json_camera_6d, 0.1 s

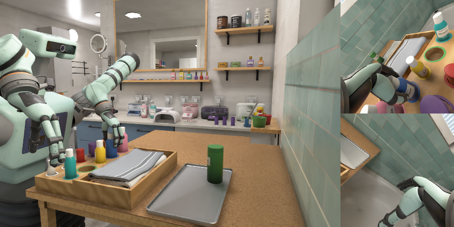R -230 72 427, 0 99 13, 79 8 -60, 81, tips 13 -11 103, 18 89 104, 4 90 106. L -208 106 831, -1 99 13, -82 -8 56, 33, tips 13 -14 105, 18 -60 106, 3 -59 105. Base. Camera 307, 0 -99 -14
{"right": {"position": [-0.230, 0.072, 0.427], "rotation": [0.607, -0.107, 0.788, 0.795, 0.079, -0.602], "gripper": 0.081, "thumb": [0.013, -0.011, 0.103], "index": [0.018, 0.089, 0.104], "middle": [0.004, 0.090, 0.106]}, "left": {"position": [-0.208, 0.106, 0.831], "rotation": [-0.566, 0.106, -0.818, -0.824, -0.084, 0.560], "gripper": 0.033, "thumb": [0.013, -0.014, 0.105], "index": [0.018, -0.060, 0.106], "middle": [0.003, -0.059, 0.105]}, "base": [0.000, 0.000, 0.000]}

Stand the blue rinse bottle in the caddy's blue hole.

{"right": {"position": [-0.230, 0.072, 0.427], "rotation": [0.607, -0.107, 0.788, 0.795, 0.079, -0.602], "gripper": 0.081, "thumb": [0.013, -0.011, 0.104], "index": [0.018, 0.089, 0.105], "middle": [0.004, 0.090, 0.106]}, "left": {"position": [-0.208, 0.107, 0.831], "rotation": [-0.566, 0.106, -0.818, -0.825, -0.084, 0.560], "gripper": 0.018, "thumb": [0.014, -0.025, 0.103], "index": [0.017, -0.052, 0.104], "middle": [0.003, -0.056, 0.104]}, "base": [0.000, 0.000, 0.000]}
